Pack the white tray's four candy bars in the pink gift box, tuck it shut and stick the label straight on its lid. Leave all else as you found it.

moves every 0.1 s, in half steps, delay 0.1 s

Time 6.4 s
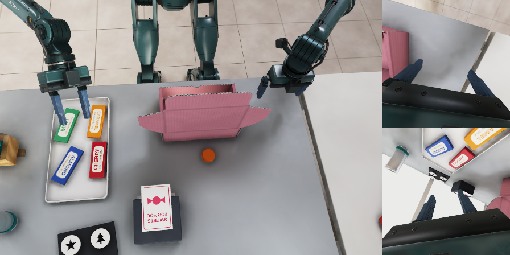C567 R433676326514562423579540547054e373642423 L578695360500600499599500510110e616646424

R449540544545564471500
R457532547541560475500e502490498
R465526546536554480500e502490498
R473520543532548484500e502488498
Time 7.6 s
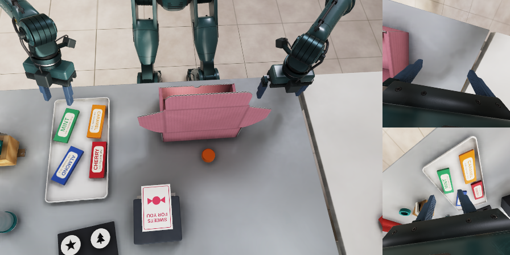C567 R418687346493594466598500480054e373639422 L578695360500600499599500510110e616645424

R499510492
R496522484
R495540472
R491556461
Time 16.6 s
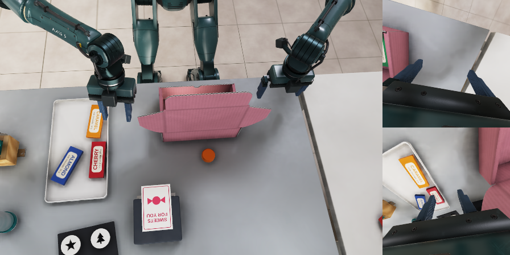C567 R454689331497594466600500491054e397636396 L578695360500600499599500510110e616645424

R412522440500524500500
R414524436498524500500
R418524435498524502500
R418522435500524502500e517508488
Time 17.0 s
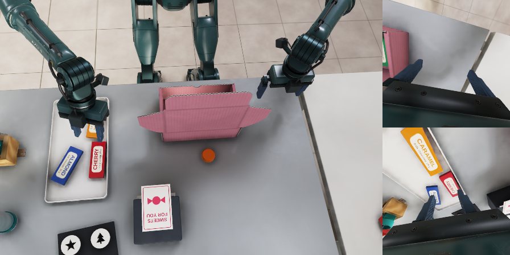C567 R436693318491594467597500474054e396640396 L578695360500600499599500510110e616645424

R427520440500522500500e520508486
R442516454498516500500e517510488
R464512470498510500500e513504492
R484504486e507504495
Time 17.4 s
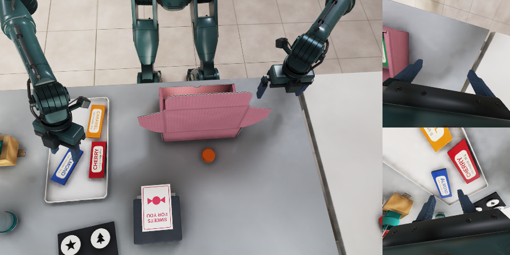C567 R423697308487594469593500463054e400641394 L577695360500600499599500510110e616646424

R495498495e504502496
hold
hold
R495514495
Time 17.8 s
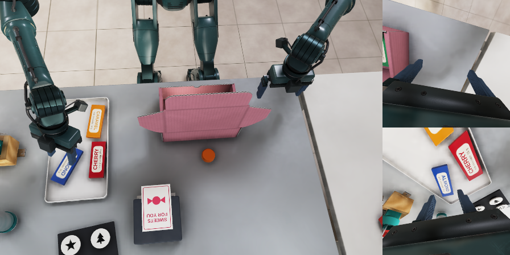C567 R423697307487594469593500462054e400642394 L578695360500600499599500510110e616645424

R489532489
R489554491
R493566495500498500500
R498558498
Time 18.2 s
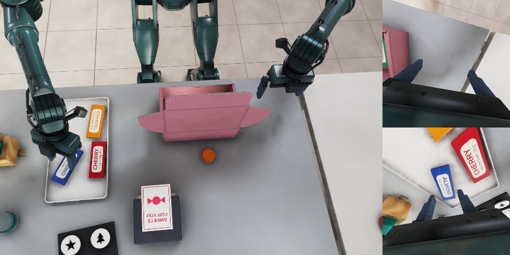C567 R421705306487594469593500462054e401645393 L577695360500600499599500510110e616645424

R500540500
R502520500
hold
hold
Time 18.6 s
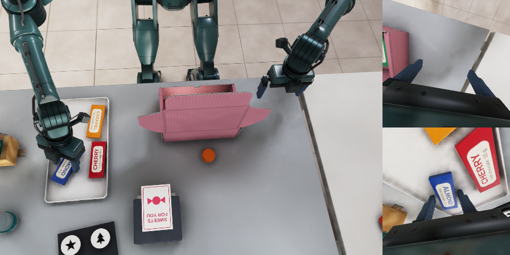C567 R421712305487594468593500463054e402649393 L578695360500600499599500510110e616645424

R500502500500500500497
hold
hold
R498502500500500500497
hold
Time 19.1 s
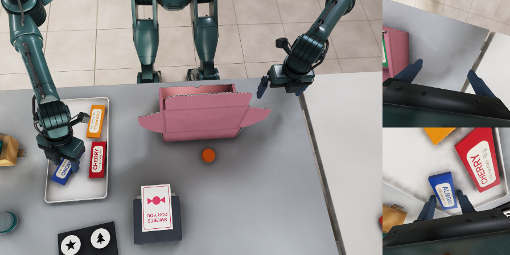C567 R421712305488594468593500463051e402649393 L578695360500600499599500510110e616645424

R498502500502500502497
hold
R500502500500500500497
hold
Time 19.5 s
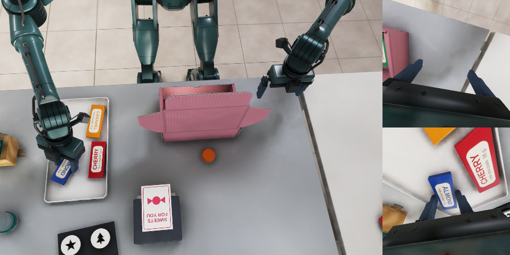C567 R421712305487594469593500463045e402649393 L578695360500600499599500510110e616645424

R500502500500500500497
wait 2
R500500500
R500486500
R502464502
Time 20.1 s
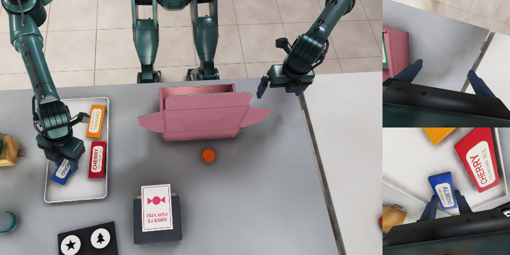C567 R421712305488594468593500463042e402649393 L578695360500600499599500510110e616645424

R513434511e489462505 Le502500500
R529416525500498500500
R550428547500496500500
R570448566500496500500
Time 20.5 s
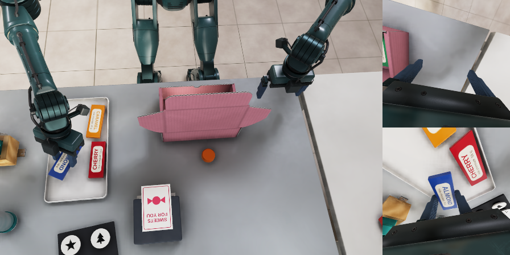C567 R424701308488594468593500464042e400643394 L578695360500600499599500510110e616645424

R581464575500494500500
R583466575500494500500e491476509
R583470577502494500500
R585470575502494500500
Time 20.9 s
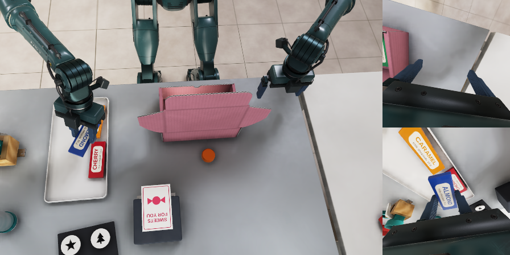C567 R441691324489594467595500468042e396637397 L578695360500600499599500510110e616646424

R587470572500492500500
R589472570500492500500
R592474566500490500500e534478482
R598478561502488500500e546476477
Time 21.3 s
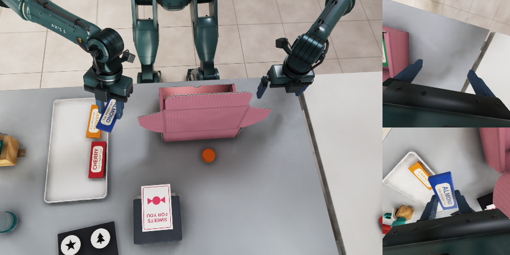C567 R460685340490594467596500473042e400633395 L577695360500600499599500510110e616645424

R603484552502484500500e555478473
R610490542500482500500
R613502521500478500500
R615512505502474498500
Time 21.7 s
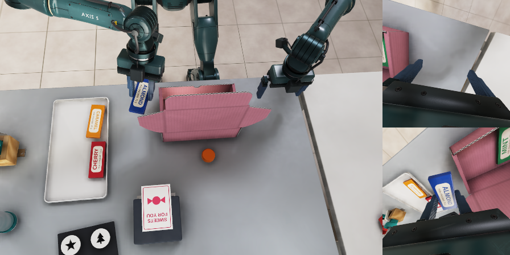C567 R482682350494594466599501485042e415630388 L577695360500600499599500510110e616645424

R614520491502470498500
R607520484500470498500e584510480
R583518484500476500500
R553512488500486500500
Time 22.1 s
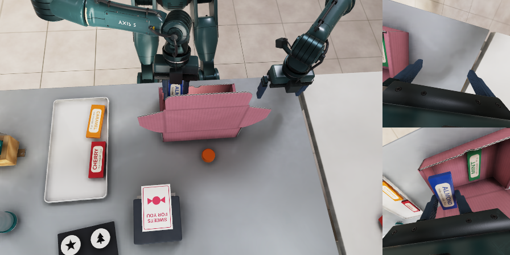C567 R502685349501594466600500503042e428632384 L577695360500600499599500510110e616645424

R525506493
R508502497498498498500
hold
R498500500
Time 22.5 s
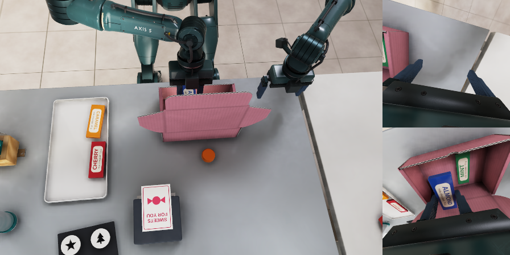C567 R510687347503594466600500509042e434633384 L578695360500600499599500510110e616645424

R500502500
R500514496
R499532494
R499562494
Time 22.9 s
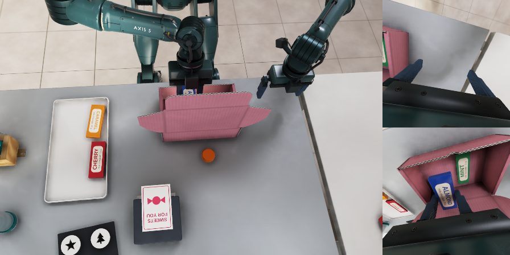C567 R510688347503594466600500509042e434634383 L578695360500600499599500510110e616645424

R500586498
R500590500e504540498
R500580500
R500556500
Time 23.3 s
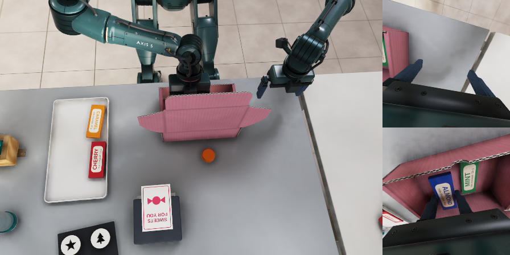C567 R509703346503594466600500509042e435642383 L578695360500600499599500510110e616646424

R500538502
R500518500
hold
hold
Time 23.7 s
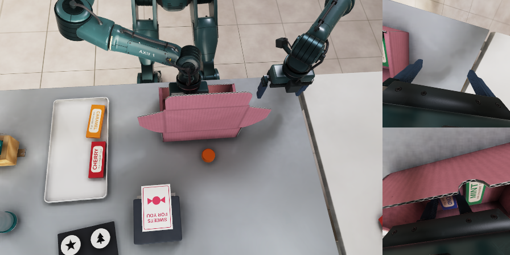C567 R509712346503594466600500509042e436646382 L578695360500600499599500510110e616646424

hold
R500500500500500500512
hold
hold
hold
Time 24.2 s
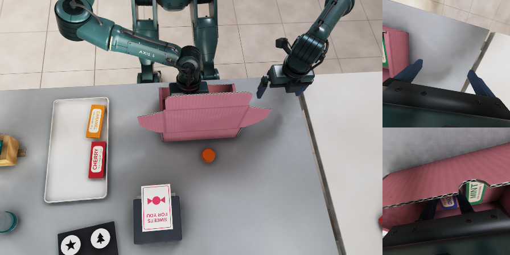C567 R510712346503594466600500509054e436646382 L578695360500600499599500510110e616646424

R500490500
R500474500
R498446500
R496418498
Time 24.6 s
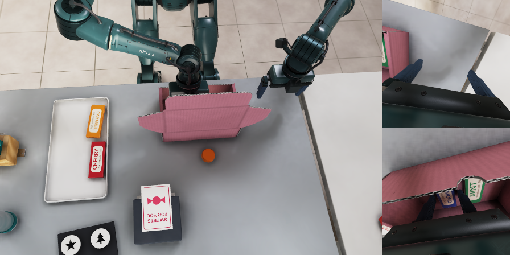C567 R510709346503594466600500509054e435644383 L578695360500600499599500510110e616646424

R480402498500502500500
R454406499e455446511
R423426499500504500500
R401448497502506500500
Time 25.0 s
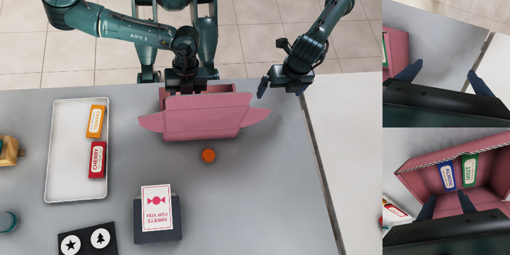C567 R503690346503594466600500508054e426634385 L578695360500600499599500510110e616646424

R389472497502506500500
R385492497500506502500
R385506499500506502500e410504539
R385518499500506500500e407510547
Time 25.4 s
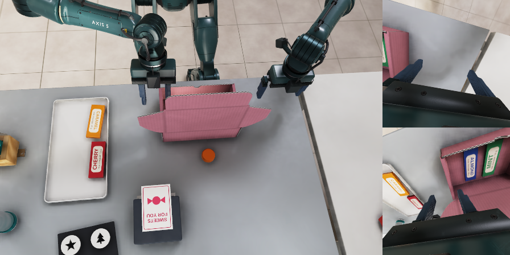C567 R483684345502594466600500505054e411634389 L577695360500600499599500510110e616646424

R389526499500506500500e413516550
R389534499502506500500e423522551
R391536497502506500500
R393538498500506502500
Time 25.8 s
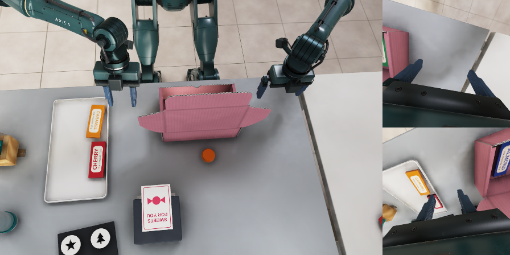C567 R456690345500594466600500500054e389638403 L578695360500600499599500510110e616647424

R411532498500504502500
R434522500500504500500
R462512498
R484504500
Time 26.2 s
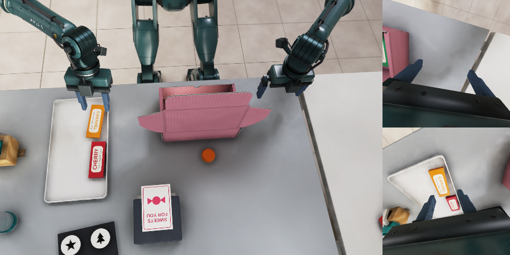C567 R439696344499594466600500496054e381641411 L577695360500600499599500510110e616646424

hold
hold
hold
R499504488e505492493 Le500492500
R495512476
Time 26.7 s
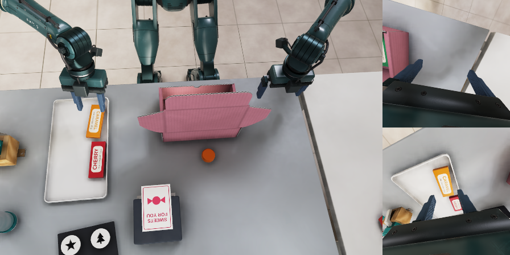C567 R438696344499594466600500496054e381642411 L578695360500600499599500510110e616646424

R492530467
R492548465
R495554474500498500500
R499554490
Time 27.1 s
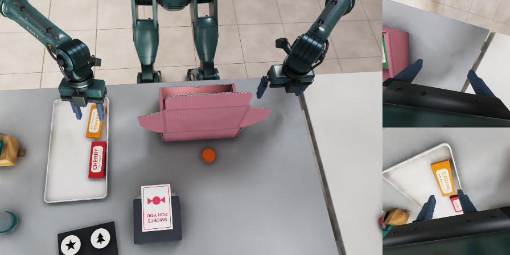C567 R437702338499594466600500496054e383643408 L578695360500600499599500510110e616646424

R500546500
R500532502
R500516500
hold
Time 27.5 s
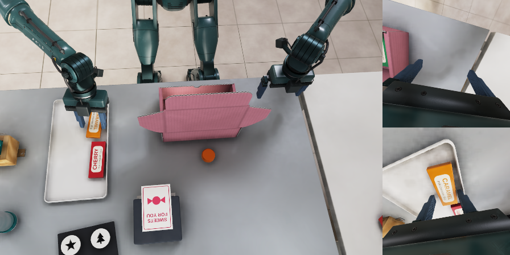C567 R437712337499594466600500497054e384646407 L578695360500600499599500510110e616645424

hold
R498500500500500500497
hold
hold
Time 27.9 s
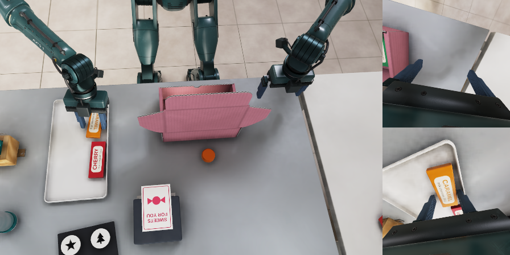C567 R437712337499594466600500497051e384646407 L578695360500600499599500510110e616645424

R500500500500500500497
hold
R500500500500500500497
hold
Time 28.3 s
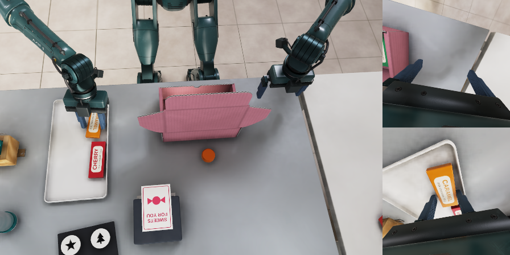C567 R437712337499594466600500497045e384646407 L578695360500600499599500510110e616645424

R500500500500500500497
hold
R500500500500500500497
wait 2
R500492500
R500474500
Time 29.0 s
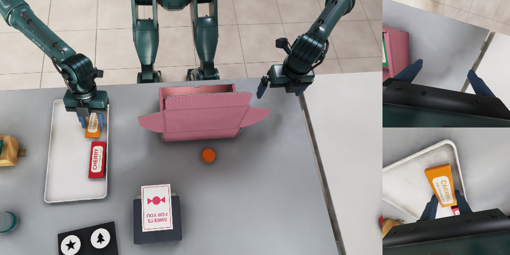C567 R436712337499594466600500497042e384646407 L578695360500600499599500510110e616645424

R510448501
R527424507e505466495
R552420516
R579438525500500502500
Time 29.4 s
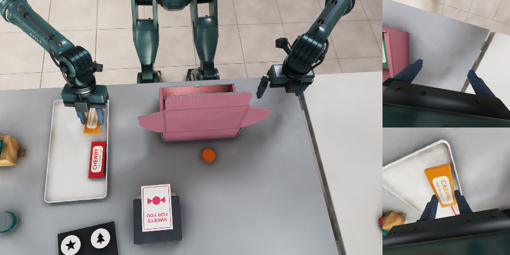C567 R440700338499594466600500497042e385641406 L577695360500600499599500510110e616645424

R600456531
R604466532500498500500
R604468532e559476457
R606470532500498500500e567474456
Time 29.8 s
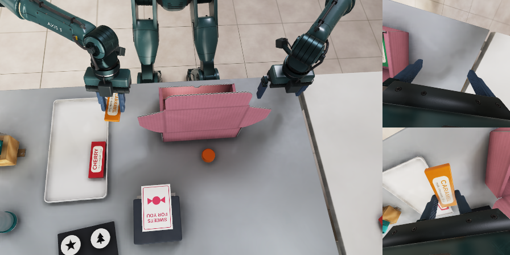C567 R458692344499594466600500498042e392638400 L578695360500600499599500510110e616645424

R608472528500498500500e576476457
R611476521500496500500e586482458
R614478515500496500500e594482461
R614484507500496500500
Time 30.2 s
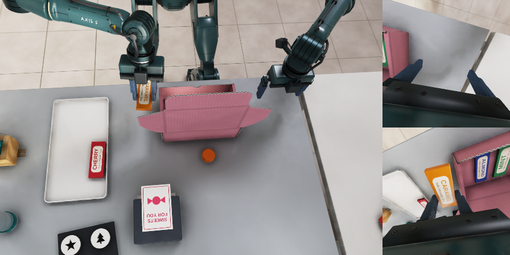C567 R484685350500594466600500500042e414632388 L578695360500600499599500510110e616645424

R617494499500494500500
R617502488500492500500
R612508479500492498500
R608512473500492498500e604508494
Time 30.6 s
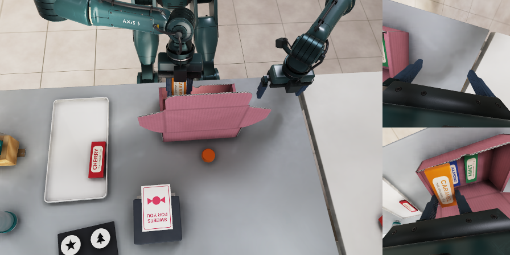C567 R505684350500594466600501504042e431632384 L578695360500600499599500510110e616645424

R592512475500492498500e593508499
R568508482498494500500e569508504
R537504488e541508503
R515502492e516504502
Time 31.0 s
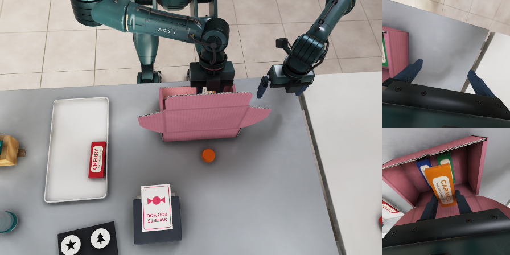C567 R525687345502594467600501509042e452634384 L578695360500600499599500510110e616645424

Re502500500
hold
R498500500
R498508498
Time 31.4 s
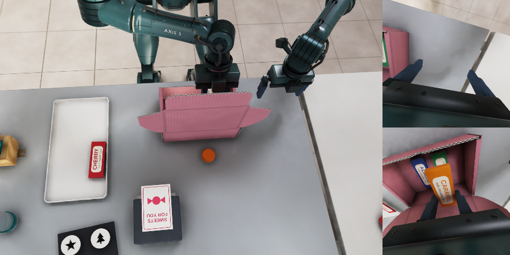C567 R526687345503594466600500509042e452634384 L577695360500600499599500510110e616645424

R500520496
R502544496
R502570496
R500580498e504538498
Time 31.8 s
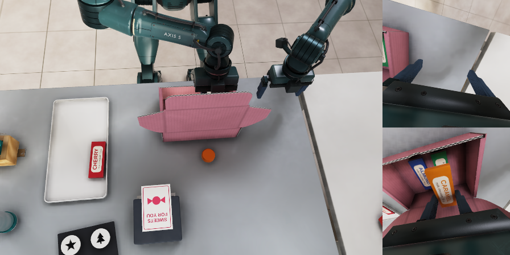C567 R526693344503594466600500509042e453639383 L578695360500600499599500510110e616645424

R500576500e502532500
R500560500
R500542500
R500524500
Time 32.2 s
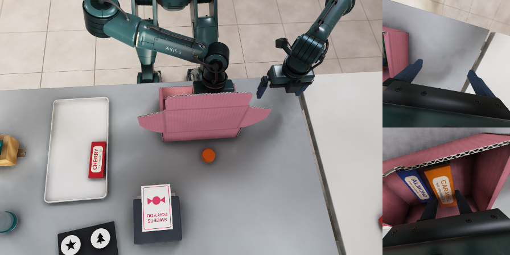C567 R526708344502594466600500509042e453645383 L578695360500600499599500510110e616645424

R500510502
hold
hold
hold
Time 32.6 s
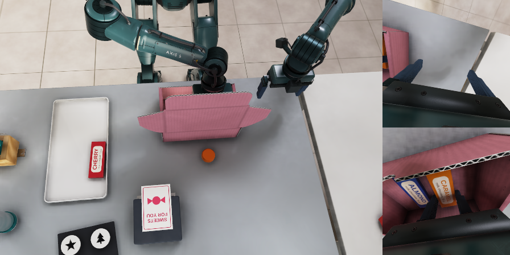C567 R526710344503594466600500509042e453646383 L578695360500600499599500510110e616645424

R500500500500500500512
hold
hold
hold
R500492500
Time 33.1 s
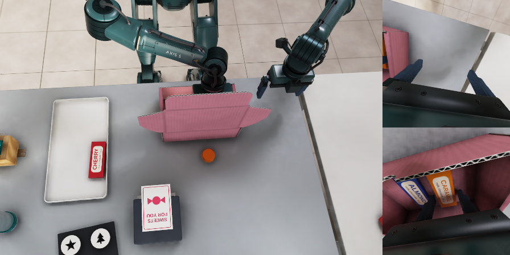C567 R526710344503594466600500509054e453646383 L578695360500600499599500510110e616645424

R500476500
R498450500
R494424499
R473414497e468450500
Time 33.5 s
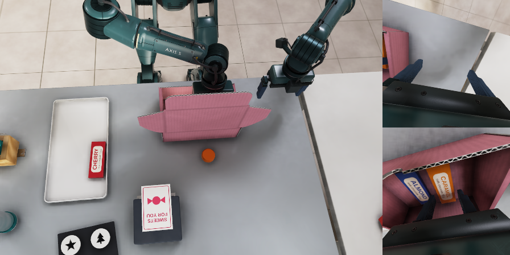C567 R526705344503594466600500509054e453644383 L578695360500600499599500510110e616645424

R441426497
R411452498
R395474498502502500500
R391490499e394488510
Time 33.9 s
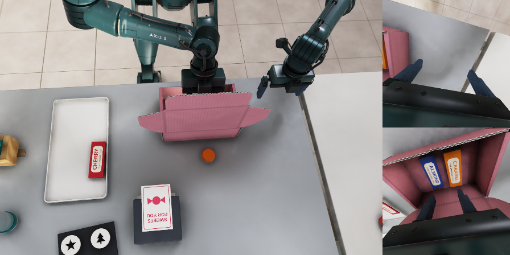C567 R512689343503594466600500509054e435635383 L578695360500600499599500510110e616646424

R391494497500502500500
R389494495
R390498493
R389500485502502502500
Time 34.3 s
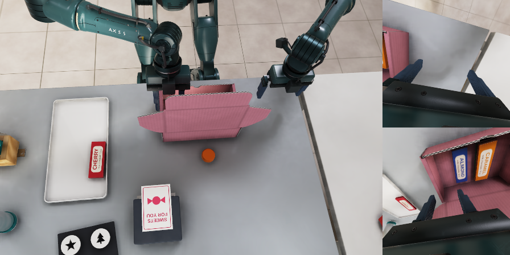C567 R489688342503594465600500508054e414635388 L578695360500600499599500510110e616645424

R395504478
R396506468502502500500e433502534
R400512457500502500500
R409516446
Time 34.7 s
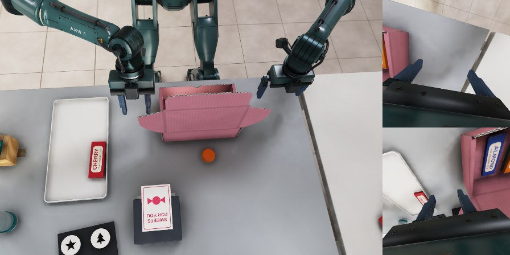C567 R470688338502594466600500507054e402636393 L578695360500600499599500510110e616645424

R418524433500502500500
R425526426500504500500
R431528423
R446524436
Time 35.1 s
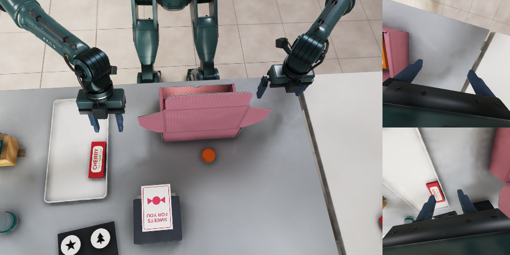C567 R452693325502594466600500505054e397639396 L578695360500600499599500510110e616645424

R462516452
R481508474
R493504489
hold
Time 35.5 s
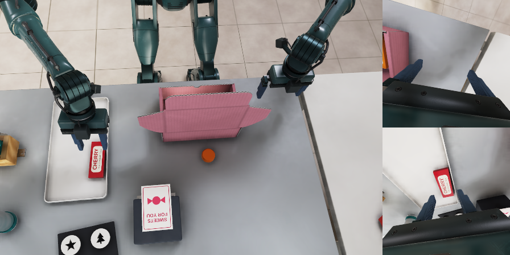C567 R443696314501594466600500504054e399642395 L578695360500600499599500510110e616645424

hold
hold
hold
R491500495
R481504488
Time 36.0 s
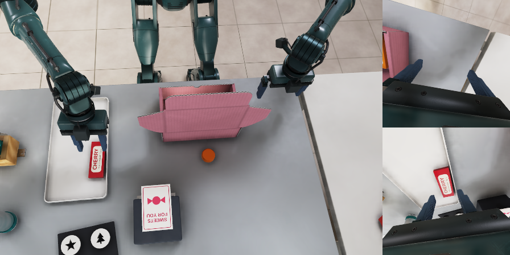C567 R442696314501594466600500504054e399642395 L578695360500600499599500510110e616645424

R472520481
R469536479e504508498
R478548486e502514498
R491550495
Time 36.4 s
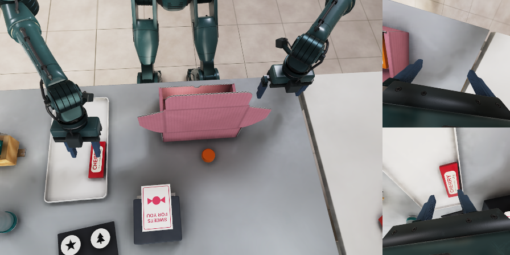C567 R437701310501594466600500504054e399644394 L577695360500600499599500510110e616645424

R500544500
R500530500
R500514500
hold
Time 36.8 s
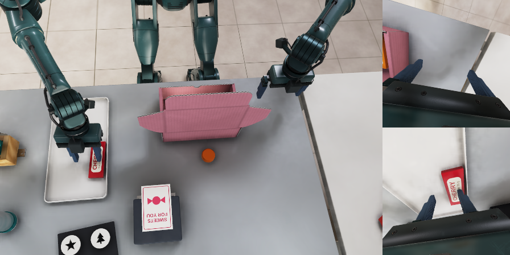C567 R437709310501594466600500504054e400647394 L578695360500600499599500510110e616645424

hold
R496504500
R488504501
R482504500
R478504499
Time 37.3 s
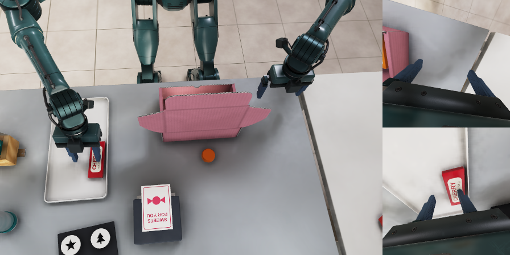C567 R435709310502594466600500504054e399648394 L578695360500600499599500510110e616645424

R482498498
R490490499
R508486499
R526488501
